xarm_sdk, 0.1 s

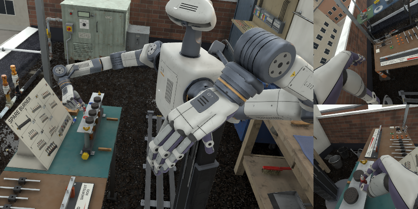R 408 -350 1054, -62 33 -71, 42 90 5, 3, tips 15 34 124, 16 59 125, 7 44 66, -10 42 59, -22 41 53. L 348 534 1495, 0 0 -100, -100 0 0, 96, tips 15 12 123, 21 -106 124, 4 -106 125, -13 -107 122, -28 -104 102. Base. Camera 568 869 1832, -36 -78 -52, -93 36 10
right.set_servo_cartesian([408.1, -350.3, 1053.6, 176.3, -44.3, 157.5])
right.set_gripper_position(22)
right.move_thumb(14.5, 33.7, 124.1)
right.move_index(15.7, 58.5, 125.3)
right.move_middle(6.8, 43.9, 66.4)
right.move_ring(-9.9, 42.3, 58.9)
right.move_little(-21.9, 41.1, 53.3)
left.set_servo_cartesian([348.2, 534.3, 1494.6, 180.0, 0.0, -90.0])
left.set_gripper_position(850)
left.move_thumb(15.1, 12.0, 123.1)
left.move_index(21.1, -105.7, 124.2)
left.move_middle(4.0, -106.2, 125.3)
left.move_ring(-12.6, -106.9, 121.5)
left.move_little(-28.2, -104.4, 102.2)
base.move(0.0, 0.0, 0.0)

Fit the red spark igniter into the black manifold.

right.set_servo_cartesian([403.7, -346.0, 1050.2, 175.8, -45.6, 159.5])
right.set_gripper_position(0)
right.move_thumb(15.3, 38.0, 123.0)
right.move_index(17.0, 54.3, 124.0)
right.move_middle(6.7, 43.8, 66.1)
right.move_little(-21.6, 41.1, 53.4)
left.set_servo_cartesian([347.9, 534.4, 1494.7, 180.0, 0.0, -90.0])
base.move(0.0, -0.1, 0.0)
